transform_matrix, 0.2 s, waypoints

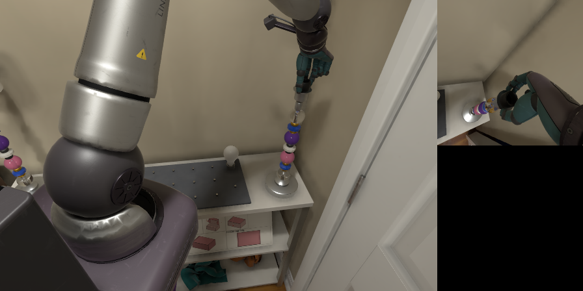R 601 -247 430, -2 0 -100, 95 -31 -2, 43, tips 15 18 124, 24 76 126, 6 76 125, -10 40 66, -21 40 59. Base. Camera -117 -219 765, 74 23 -64, 30 -95 0
matrix: 0.314 0.949 -0.024 0.601 0.949 -0.315 0.001 -0.247 -0.007 -0.023 -1.000 0.430; gripper: 0.043; thumb: 0.015 0.018 0.124; index: 0.024 0.076 0.126; middle: 0.006 0.076 0.125; ring: -0.010 0.040 0.066; little: -0.021 0.040 0.059
base: 0.000 0.000 0.000

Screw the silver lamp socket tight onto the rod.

matrix: -0.232 0.973 -0.001 0.603 0.973 0.232 0.002 -0.247 0.003 -0.001 -1.000 0.435; thumb: 0.015 0.017 0.125; index: 0.024 0.076 0.125
